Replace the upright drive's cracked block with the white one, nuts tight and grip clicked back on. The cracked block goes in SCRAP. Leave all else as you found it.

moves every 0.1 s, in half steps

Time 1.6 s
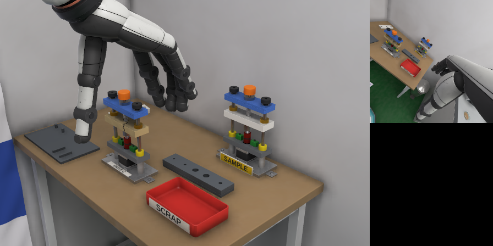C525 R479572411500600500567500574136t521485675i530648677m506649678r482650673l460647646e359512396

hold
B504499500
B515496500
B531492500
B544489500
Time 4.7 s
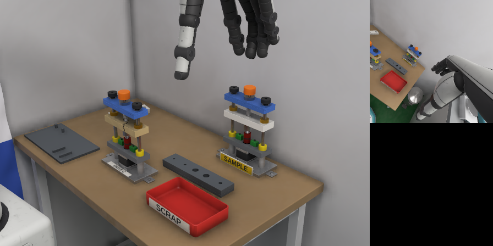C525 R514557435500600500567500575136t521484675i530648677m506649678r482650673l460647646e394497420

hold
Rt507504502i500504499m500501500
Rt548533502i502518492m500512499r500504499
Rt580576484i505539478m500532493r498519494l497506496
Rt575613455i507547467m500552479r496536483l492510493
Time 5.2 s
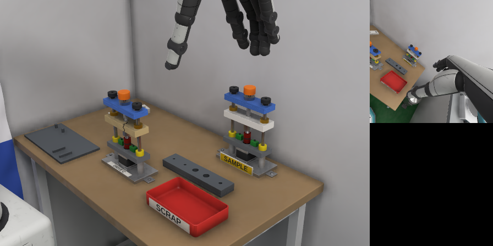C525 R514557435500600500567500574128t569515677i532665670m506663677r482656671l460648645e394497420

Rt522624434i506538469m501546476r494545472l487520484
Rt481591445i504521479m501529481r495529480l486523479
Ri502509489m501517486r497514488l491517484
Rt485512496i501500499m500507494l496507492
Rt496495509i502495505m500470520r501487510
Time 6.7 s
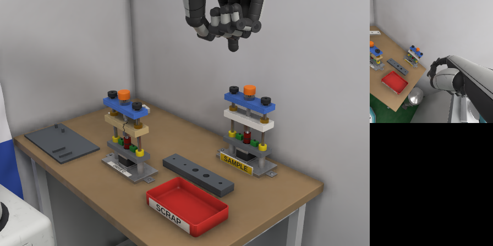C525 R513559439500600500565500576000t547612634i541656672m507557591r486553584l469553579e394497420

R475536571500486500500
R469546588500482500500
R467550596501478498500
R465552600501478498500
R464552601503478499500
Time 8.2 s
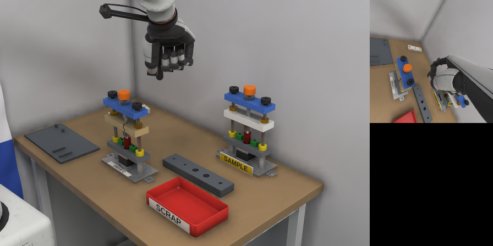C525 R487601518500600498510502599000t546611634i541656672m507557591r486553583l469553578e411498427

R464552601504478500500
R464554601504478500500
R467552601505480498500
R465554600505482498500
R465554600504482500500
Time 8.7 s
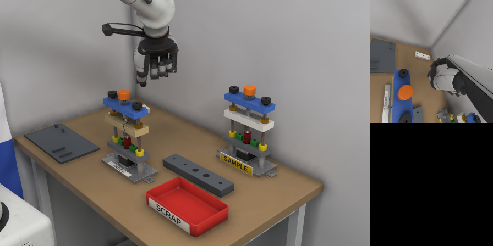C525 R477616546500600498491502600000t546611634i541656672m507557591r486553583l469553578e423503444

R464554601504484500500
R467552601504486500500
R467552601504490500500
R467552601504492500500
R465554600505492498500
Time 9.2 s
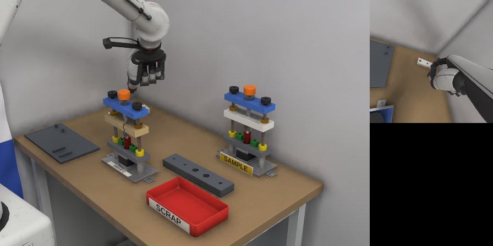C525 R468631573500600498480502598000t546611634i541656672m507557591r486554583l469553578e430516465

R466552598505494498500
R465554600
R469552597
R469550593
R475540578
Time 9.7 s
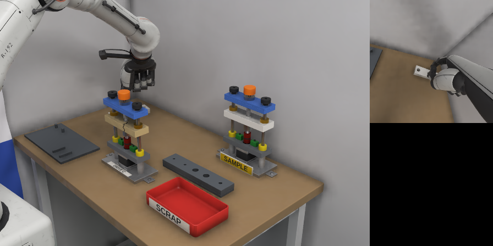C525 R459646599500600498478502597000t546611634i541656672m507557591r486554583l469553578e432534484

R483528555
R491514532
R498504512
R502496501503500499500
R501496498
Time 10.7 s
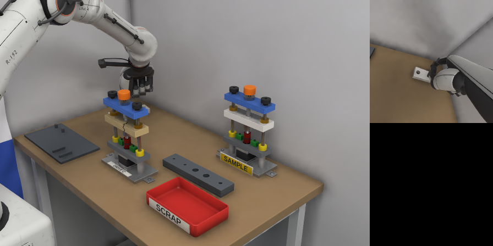C525 R458654605500600500478500597000t546611634i541656672m507557591r486553583l469553578e432542490

R503530495
R500522496
R501508498
R499502497
hold
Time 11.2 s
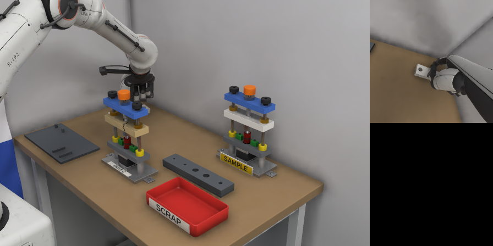C525 R458658604500600500478500598000t546611634i541656672m507557591r486553583l469553578e433545491

hold
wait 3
R500494496
hold
hold
hold
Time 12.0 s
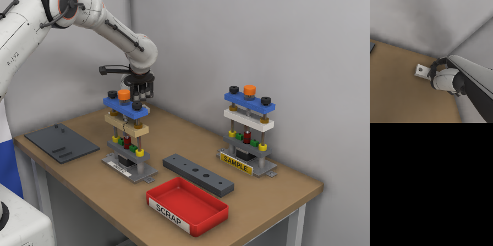C525 R458658604500600500478500598000t546611634i541656672m507557591r486553583l469553578e432544491

R505498487
R510498478
R516496472
R516496470
R517498469i500499501
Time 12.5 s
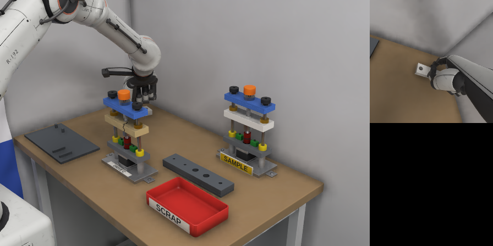C525 R461658598500600500478500598000t546611634i541656672m507557591r486553583l469553578e434541488

R517498469
R516498470
R512498475
hold
R503498495
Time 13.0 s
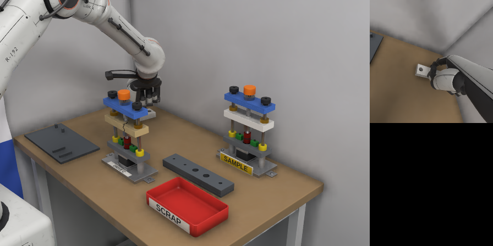C525 R464658593500600500478500597000t546611634i541656672m507557591r486553583l469553578e435538485

hold
hold
R499480497
R499462497
R501450498
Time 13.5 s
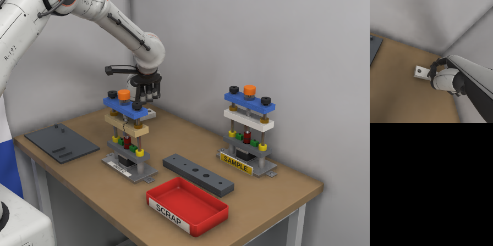C525 R464653593500600500478500597000t546611634i541656673m507557591r486553583l469553578e435536484

R499456497
R501472498
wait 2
R499498497
hold
Rt500491511i499499501m500499506
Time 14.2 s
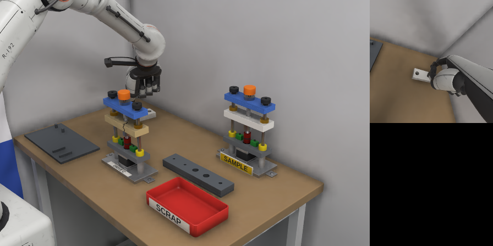C525 R464648593500600500478500598000t546611634i541656673m507557591r486553583l469553578e434534483

Rt496463532i496497502m500499530r500500502
Rt486414545i494495504m500536574l500500502
Rt479394531i494493504m501582578r500502507l501500502
Rt480416510i496495502m501581552l501502505
Rt487450495m502554514r500501504
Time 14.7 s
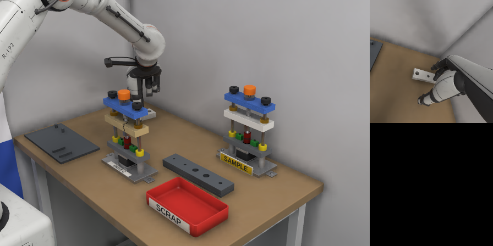C525 R464648593500600500478500597110t527505680i534649677m508624678r486555589l470554580e434534483

Rm501525500r500501502l500501504
Rr500501502l501500502
Rl501501502
Rr500501502
Rr500501502
hold
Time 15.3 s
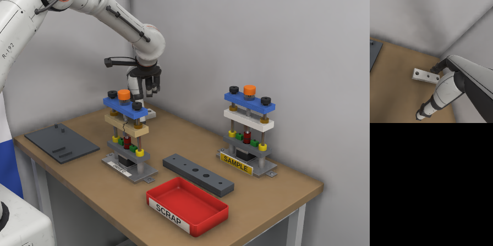C525 R464648593500600500478500597136t522485675i533642679m509649678r486557593l470556585e434534483

R500492496t500510501i501499499m500494500
R500484491500504500500t500515501i501494499m500488500
R501472487500508500500t500515501i501494499m500488500
R498462483500512500500t500512500m500488500
R498448478500516500500t500513500i500494499m500488500
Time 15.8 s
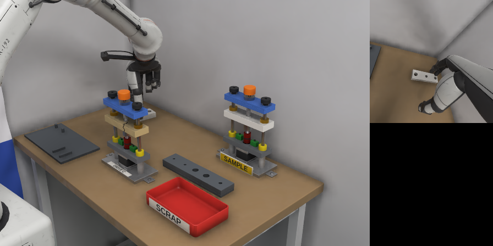C525 R464642591500600500485500599109t522503677i534635678m509634678r486557594l470556585e432529480

R499436472500520500500t500513500i500490499m500488500
R499428470500524500500t500513500i500490500m500488500
R499426470500524500500t500511500i500489500m500488500
R497426469498524499500t500509500i500487500m500488500
R500426468498524499500t500509500i500489500m500488500
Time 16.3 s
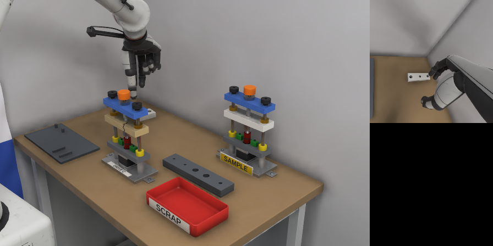C525 R464623583500600501507499600072t522521677i534616678m509614678r486557594l470556585e425515468

R499428465498524499500t500508500i500488500m500488500
R499428461498524499500t500508500i500488500m500488500
R497434452498524499500t500508500i500489500m500495500
R497442443498526499500t500502500i500494500m500496500
R498452437497526501500t500502500i500497500
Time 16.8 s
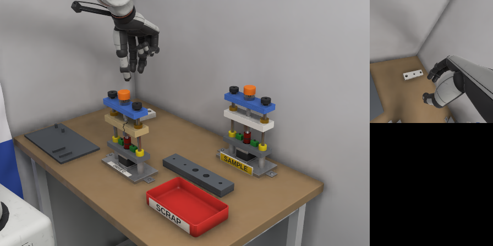C525 R463606571500600501531499595049t522531677i534601678m509602678r486557594l470556585e416505453

R498460430497524501500t500502499i500498499m500497499l500500499
R498466426497524501500t501515497i499492498m500493498r500501497l500500497
R496470425498524499500t500502500i500498500m500499500r499500500l500500499
R496472425497524498500t500510498i499495499m500495499r500500498l500500498
R497472423496524500500t499493501i500504501m500504501r500500502l500500502
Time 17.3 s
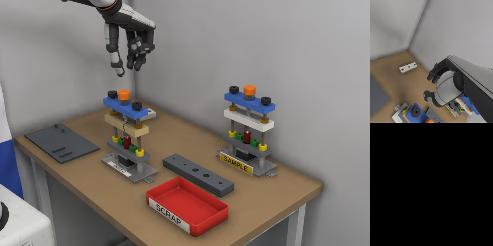C525 R462598551500600502552499585035t522540675i533596677m509596677r486557592l470556583e407498435

R499472424496524500500t499495501m500503501
R498472421496526500500
R498474426497524501500t500497501
R497476432498522499500
R499480440497518498500
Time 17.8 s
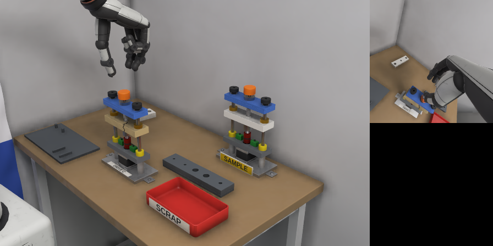C525 R461592532500600502570498572046t521533677i533600678m509600678r486557594l469556585e399497418

R499484452496514500500
R501494466496510500500
R500508479497508501500
R500518488
R499522493
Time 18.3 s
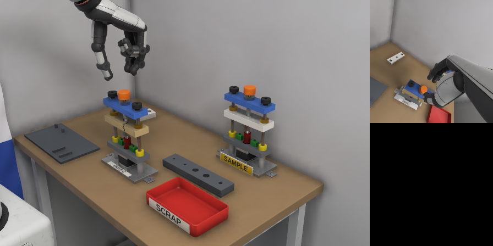C525 R461592526500600501575499566046t521533677i533600678m509600678r486557594l469556585e396497412

R500518496
hold
hold
hold
R503514499
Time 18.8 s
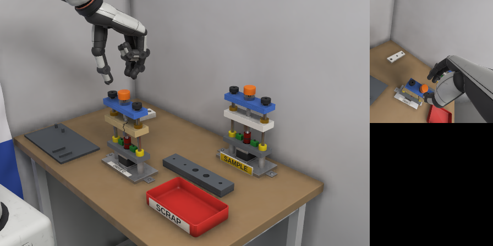C525 R461595526500600500575500567046t521533677i533600678m509600678r486557594l469556585e396497412

R506532501
R504546500
R503546499
R501534498
R499522497
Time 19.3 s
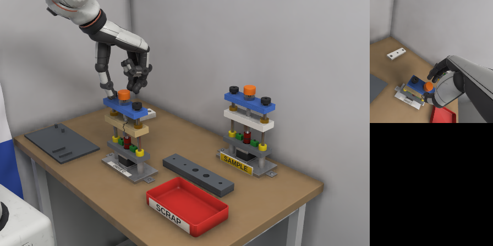C525 R462605526500600500575500567046t521533677i533600678m509600678r486557594l469556585e398497417

R499510497
hold
hold
Rt500504500i500498500m500497500
Rt500509500i500492500m500492500
Rt500513500i500489500m500488500
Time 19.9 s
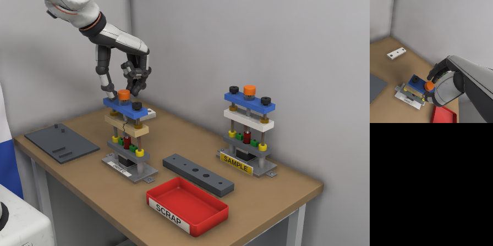C525 R462606526500600500575500567035t521539677i533595678m509595678r486557594l469556585e399497418

Rt500512500i500489500m500488500
Rt500503500i500496500m500497500
Rt501504498i500499499m500499498r500500498l501500498
Rt502514495i499496498m500495496r500500496l501500496
Rt502523492i498491497m499490495r500500496
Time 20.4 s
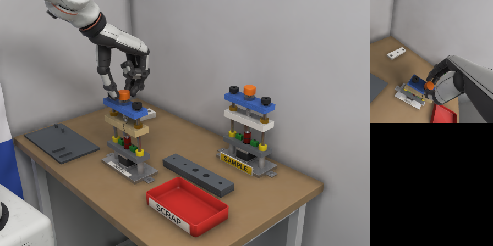C525 R462606526500600500575500567024t522545676i534590678m509591677r486557591l470556582e399497418

Rt502521493i498490497r500500496l501501496
Rt501518494m500489496r500500496l501501496
Rt501513497i499492498m500491498r500500496
Rr500501496l500501497
Rt501514496r500501496l500501497
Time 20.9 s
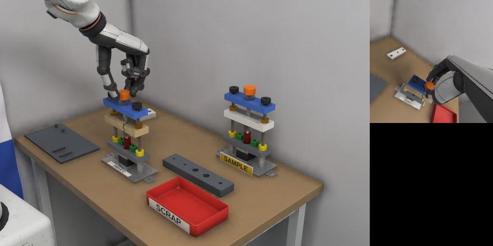C525 R462606526500600500575500567023t522545676i533589678m509590678r486557586l470557578e399497418

Rt501518494i499491497m500491496r499501496l500501497
R501490498t502523492i499489496m500489495r499501496l500501497
R501482498l500501497
R501476498t502526492i498487497m499487495r500502498
R499478497t502524492i498488497r500502498
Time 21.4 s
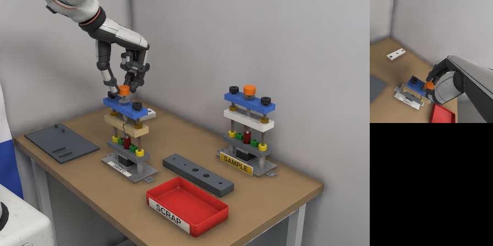C525 R462603526500600500575499567022t522546676i534589678m508590678r486559581l469559573e398497416

R498480499
R500482500r499502499
R501488498
hold
hold
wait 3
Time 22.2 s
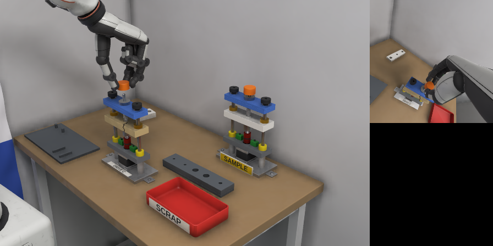C525 R462600526500600500575500567022t522546676i534589678m508589678r485561580l469559572e397497415

R500500500
hold
R501500498
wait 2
R510494515
R523492533500504500500
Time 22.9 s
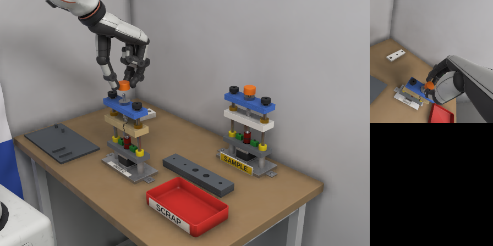C525 R463600527500600500575500567022t522546676i534589678m508589678r485561580l469559572e398497416

R541498555500514500500
R549508568500524500500
R545526566500540500500t501525492i497487496m500487495
R538544555499554497500t502529490i497485495m500485494
R528566541499566497500t502532488i497483494m500483493
